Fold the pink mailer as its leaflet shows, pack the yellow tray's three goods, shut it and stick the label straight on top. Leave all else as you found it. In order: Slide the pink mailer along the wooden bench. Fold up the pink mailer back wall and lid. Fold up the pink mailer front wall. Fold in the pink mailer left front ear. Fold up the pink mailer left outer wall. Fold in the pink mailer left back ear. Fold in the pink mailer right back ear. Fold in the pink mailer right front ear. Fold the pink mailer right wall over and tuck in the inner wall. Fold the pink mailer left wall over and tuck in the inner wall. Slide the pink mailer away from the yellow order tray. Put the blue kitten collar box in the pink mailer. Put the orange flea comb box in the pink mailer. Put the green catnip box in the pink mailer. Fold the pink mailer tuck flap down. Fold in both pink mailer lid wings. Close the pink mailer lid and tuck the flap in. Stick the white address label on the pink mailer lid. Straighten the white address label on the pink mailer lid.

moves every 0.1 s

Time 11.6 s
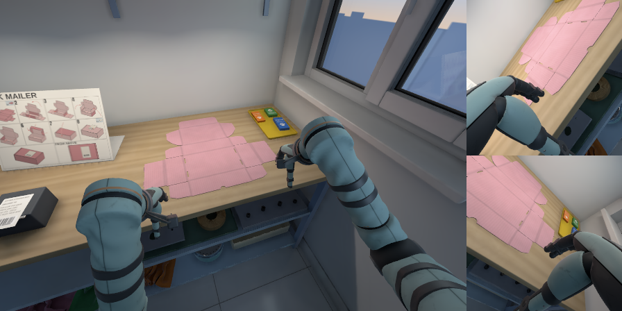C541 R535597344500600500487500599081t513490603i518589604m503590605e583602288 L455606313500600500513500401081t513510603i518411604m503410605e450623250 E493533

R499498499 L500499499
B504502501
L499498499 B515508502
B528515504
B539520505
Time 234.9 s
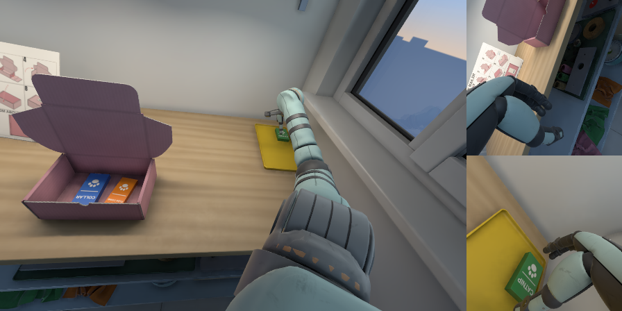C542 R568610430524597504510493599077t513495604i518585605m503586605e568588335 L356591215476597507475501403028t512480605i518440605m504440605e407520144 E441537

R505500501507517506500t500505501i500496501m500499501
R505500501507517506500t500500501i500498500m500498500
R505500501507516506500t500499500
R506499501507516506500m500498500
R505499501507517506500
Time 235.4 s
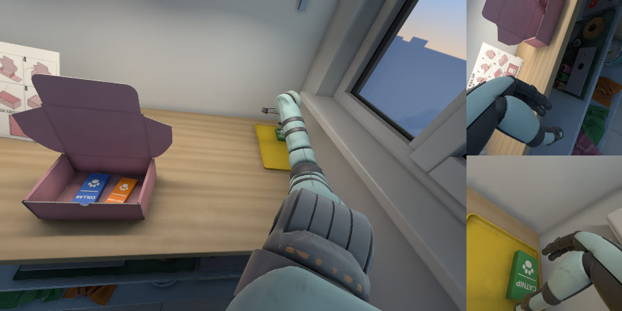C542 R570611431516598510539485591074t513496605i518582605m503583605e564591335 L356591215476597507475501403028t512480605i518440605m504440605e407520144 E441537

R505500501506517506500
R505500502506516506500
R505500501507516506500
R505500501507517506500
R505500501507517506500
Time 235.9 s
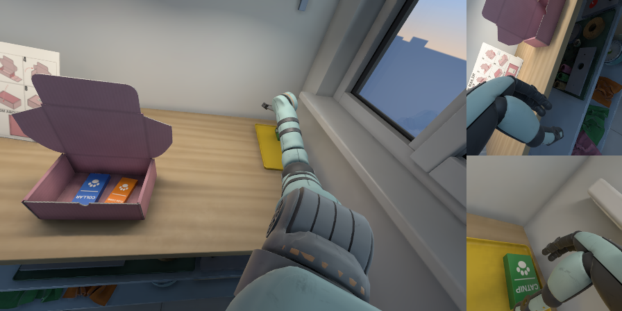C542 R573612433507598519571481568074t513496604i518582605m503582605e559592336 L356591215476597507475501403028t512480605i518440605m504440605e408520144 E441537

R505500501507517506500
R504500501507516506500
R504500501507516506500
R505500501506517506500
R505500501506517506500
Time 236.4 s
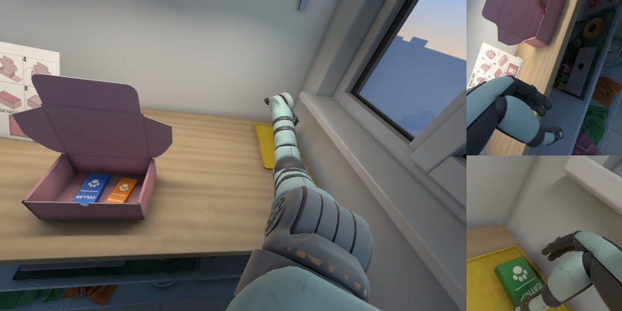C542 R576613435503595530590485540074t513496604i518582605m503582605e553592339 L356591215476597507475501403028t512480605i518440605m504440605e408520144 E441537

R505500501507516506500
R505500501507516506500
R504500501507517506500
R504500501507517506500
R504500501506515506500
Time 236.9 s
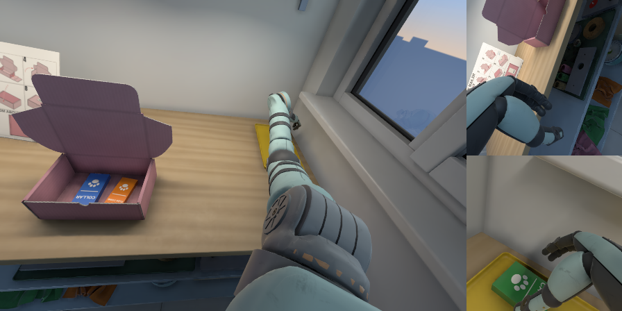C542 R578614436503591541600493507074t513496604i518582605m503582605e548588342 L356591215476597507475501403028t512480605i518440605m504440605e408520144 E441537

R502499500504509503500
hold
R501498499500501500500
hold
hold
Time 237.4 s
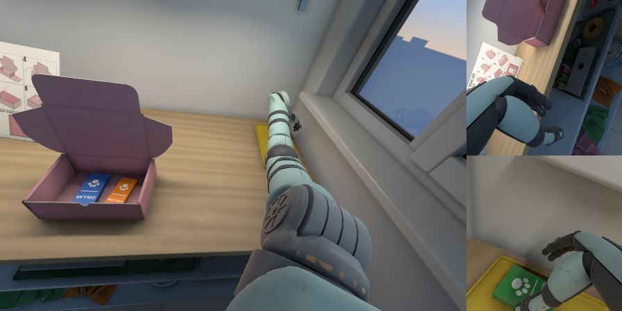C542 R579614437504590544600496498074t513496604i518582605m503582605e546585344 L356590215476597507475501403028t512480605i518440605m504440605e408520144 E441537

R495509499500498500500
R492520499
R494520499500499500500
R498514499
R499509499
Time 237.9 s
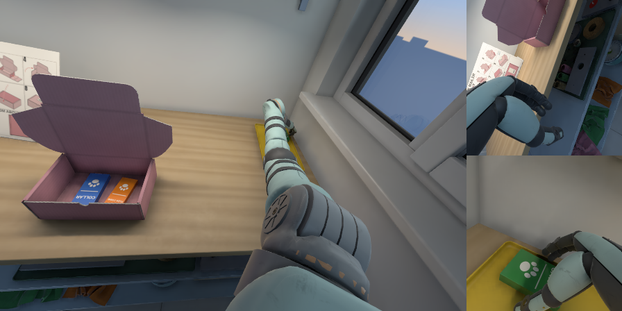C542 R576623437504590544600496500074t513496604i518582605m503582605e545588343 L356591215476597507475501403028t512480605i518440605m504440605e408520144 E441537

R497504499
R496502498
R497502498
R499501499
R500499499
